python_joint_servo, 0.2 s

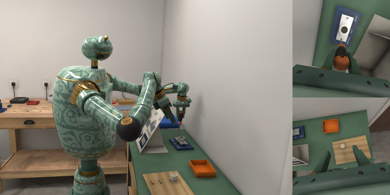R joints 70 47 -45 129 117 -133 -79, 438 -198 353, 47 12 -88, 25 -97 0, 62. L joints 69 33 -48 60 103 -128 -14, 578 345 202, 0 1 -100, -97 -26 0, 33. Torso joints 429. Base. Camera 305 -1270 686, 1 98 -21, 100 -1 4
right.servo_j([1.217, 0.822, -0.789, 2.258, 2.041, -2.321, -1.373])
right.gripper.move(0.062)
left.servo_j([1.209, 0.584, -0.844, 1.047, 1.806, -2.240, -0.239])
left.gripper.move(0.033)
torso.move(0.429)
base.move(0.000, 0.000, 0.000)

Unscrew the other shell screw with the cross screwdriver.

right.servo_j([1.217, 0.821, -0.790, 2.256, 2.041, -2.321, -1.373])
left.servo_j([1.222, 0.598, -0.886, 1.047, 1.825, -2.203, 0.236])
left.gripper.move(0.000)
